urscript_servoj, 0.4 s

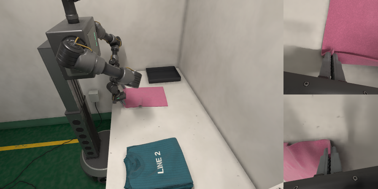R joints 54 -12 -128 98 -73 -59 121, 267 18 36, 34 9 -94, -94 5 -34, 3. L joints 41 50 -120 120 6 -67 -83, 272 271 37, 34 -1 -94, -9 -100 -2, 4. Torso joints 926. Base. Camera 331 -945 875, 8 79 -61, 99 -12 -3
servoj([0.9453, -0.2168, -2.2299, 1.7124, -1.2690, -1.0273, 2.1143]) # right
rq_move(248) # right
servoj([0.7139, 0.8711, -2.0907, 2.0979, 0.1109, -1.1607, -1.4416]) # left
rq_move(247) # left
set_torso([0.926])
set_base([0.000, 0.000, 0.0000])

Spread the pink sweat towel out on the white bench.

servoj([0.9069, -0.1824, -2.1812, 1.7284, -1.2518, -0.9895, 2.0421]) # right
rq_move(253) # right
servoj([0.6965, 0.8743, -2.0113, 2.1074, -0.2135, -1.1427, -1.1932]) # left
rq_move(255) # left
set_base([0.000, 0.000, -0.0002])
